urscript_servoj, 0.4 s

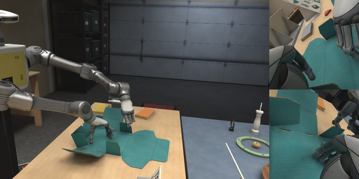R joints 74 39 -91 89 68 -31 21, 712 -32 17, 0 0 -100, 58 81 1, 92, tips 10 -3 134, 24 105 135, 6 105 134, -12 106 131. L joints 69 31 -65 61 86 -41 -29, 839 78 60, 19 -4 -98, -47 87 -12, 14, tips 16 -28 122, 18 -70 124, 7 -47 80, -11 -44 71. Torso joints 701. Base. Camera 1142 -934 601, -25 92 -29, 96 27 4
servoj([1.2957, 0.6871, -1.5894, 1.5511, 1.1902, -0.5372, 0.3728]) # right
rq_move(28) # right
set_thumb([0.010, -0.003, 0.134]) # right
set_index([0.024, 0.105, 0.135]) # right
set_middle([0.006, 0.105, 0.134]) # right
set_ring([-0.012, 0.106, 0.131]) # right
servoj([1.2021, 0.5387, -1.1295, 1.0620, 1.5084, -0.7143, -0.5015]) # left
rq_move(221) # left
set_thumb([0.016, -0.028, 0.122]) # left
set_index([0.018, -0.070, 0.124]) # left
set_middle([0.007, -0.047, 0.080]) # left
set_ring([-0.011, -0.044, 0.071]) # left
set_torso([0.701])
set_base([0.000, 0.000, 0.0000])

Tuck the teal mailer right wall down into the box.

servoj([1.2709, 0.6616, -1.5978, 1.5074, 1.1987, -0.5177, 0.3451]) # right
set_middle([0.006, 0.107, 0.135]) # right
servoj([1.2027, 0.5416, -1.1262, 1.0301, 1.6047, -0.7535, -0.8320]) # left
rq_move(248) # left
set_thumb([0.018, -0.037, 0.122]) # left
set_index([0.019, -0.062, 0.124]) # left
set_torso([0.703])
set_base([0.000, 0.000, 0.0004])
